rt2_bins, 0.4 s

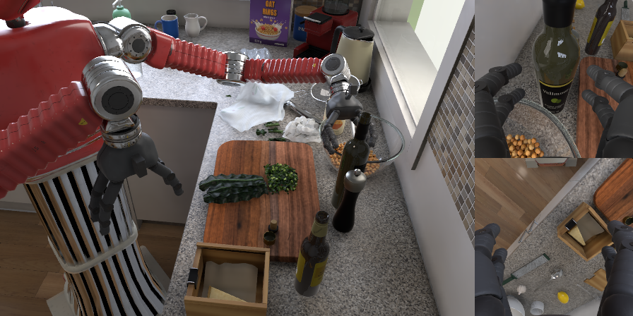R 472 18 298, 0 0 -100, 0 100 0, 126, tips 18 -74 147, 18 74 147, -18 74 147, -18 -74 147. L 530 585 181, 74 -50 -45, -56 -83 1, 79, tips 18 48 146, 18 -47 147, -18 -47 147, -18 47 147. Camera 955 -147 820, -59 48 -65, 63 78 1

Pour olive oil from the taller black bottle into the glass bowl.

0 128 128 128 128 128 128 0 128 128 128 128 128 128 128 128 128 128 128 128 152 112 113 128 128 128 105 128 126 128 128 131 128 128 131 128 128 125 128
